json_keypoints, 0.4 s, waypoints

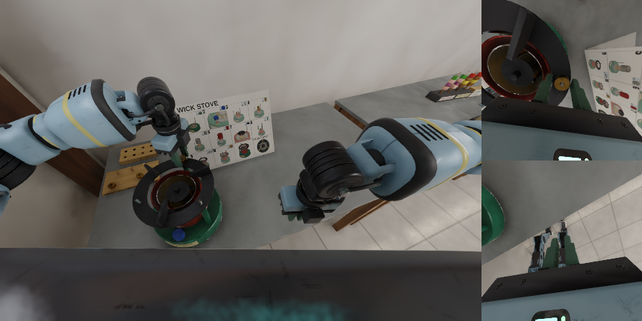R 295 -142 203, 2 1 -100, 6 -100 -1, 12. L 473 194 224, 0 1 -100, 98 -21 0, 35. Base. Camera 136 1 619, 64 0 -77, 1 -100 0
{"right": {"points": [292.7, -142.5, 322.6, 293.7, -125.5, 202.7, 295.6, -157.7, 202.5]}, "left": {"points": [472.8, 193.1, 343.9, 499.6, 188.0, 223.8, 445.6, 199.6, 223.9]}, "base": [0.0, 0.0, 0.000]}

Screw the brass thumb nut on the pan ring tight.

{"right": {"points": [292.7, -142.5, 322.3, 293.7, -125.5, 202.4, 295.6, -157.7, 202.2]}, "left": {"points": [472.6, 192.8, 344.8, 500.7, 195.7, 225.0, 445.5, 191.4, 224.7]}}
